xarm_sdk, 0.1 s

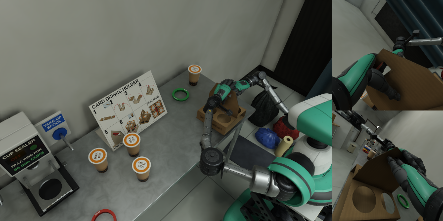R 558 -114 157, 14 57 -81, 24 78 58, 27, tips 57 104 74, 27 143 97, 4 150 106, -18 143 99, -40 123 85. L 579 -106 202, 16 -69 -71, -13 70 -70, 96, tips 18 18 121, 24 -117 119, 4 -117 124, -13 -115 118, -29 -105 102. Base. Camera 79 851 1233, 47 -44 -76, -68 -74 1
right.set_servo_cartesian([557.5, -113.9, 157.2, 144.4, -1.8, 163.8])
right.set_gripper_position(242)
right.move_thumb(56.7, 103.8, 73.6)
right.move_index(26.7, 142.7, 97.2)
right.move_middle(3.8, 149.6, 105.9)
right.move_ring(-17.9, 143.5, 98.5)
right.move_little(-39.7, 122.6, 84.9)
left.set_servo_cartesian([579.0, -106.2, 202.0, -135.2, 1.3, -168.5])
left.set_gripper_position(850)
left.move_thumb(18.1, 17.9, 120.7)
left.move_index(24.3, -117.0, 119.3)
left.move_middle(3.8, -116.6, 123.7)
left.move_ring(-13.2, -115.0, 118.4)
left.move_little(-29.1, -104.6, 102.1)
base.move(0.0, 0.0, 0.0)

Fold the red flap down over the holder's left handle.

right.set_servo_cartesian([557.0, -110.9, 177.2, 141.7, -1.0, 164.1])
right.set_gripper_position(338)
right.move_thumb(52.8, 104.7, 74.6)
right.move_index(29.8, 148.7, 89.3)
right.move_middle(4.8, 167.6, 78.4)
right.move_ring(-16.9, 146.4, 95.6)
right.move_little(-39.6, 123.0, 84.6)
left.set_servo_cartesian([575.7, -112.2, 180.9, -134.9, 0.6, -168.6])
left.move_thumb(16.1, 10.9, 123.0)
left.move_index(26.0, -112.2, 121.9)
left.move_middle(3.7, -116.0, 123.7)
left.move_ring(-13.2, -115.1, 118.4)
left.move_little(-30.0, -109.4, 99.2)
